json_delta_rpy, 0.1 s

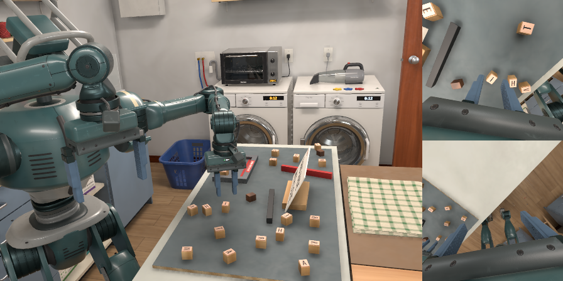R 478 -44 1175, 0 0 -100, 0 -100 0, 110. L 304 370 945, -1 -1 -100, -51 -86 1, 36. Base. Camera 1075 -293 1456, -74 59 -33, 64 76 -7

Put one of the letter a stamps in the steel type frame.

{"left": {"position": {"x": 20.1, "y": -17.2, "z": -1.0}, "rotation": {"roll": 0.0, "pitch": 0.1, "yaw": 2.7}}}
